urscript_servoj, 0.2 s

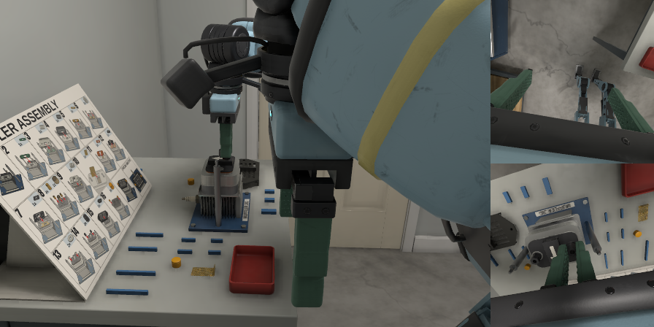R joints 119 44 -81 104 95 -101 -116, 497 -217 166, 1 0 -100, 6 100 0, 12. L joints 130 57 -71 113 -69 115 -118, 411 287 282, 0 0 -100, 0 -100 0, 110. Torso joints 417. Base. Camera 452 575 471, 1 -92 -39, -100 -1 0
servoj([2.0827, 0.7723, -1.4068, 1.8098, 1.6577, -1.7582, -2.0307]) # right
rq_move(227) # right
servoj([2.2697, 0.9930, -1.2396, 1.9673, -1.2052, 2.0041, -2.0621]) # left
rq_move(0) # left
set_torso([0.417])
set_base([0.000, 0.000, 0.0000])

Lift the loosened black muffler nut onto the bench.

servoj([2.0821, 0.8124, -1.4184, 1.9097, 1.6746, -1.7353, -1.5195]) # right
rq_move(255) # right
servoj([2.2716, 0.9925, -1.2389, 1.9663, -1.2044, 2.0056, -2.0621]) # left
set_base([0.000, 0.000, -0.0005])
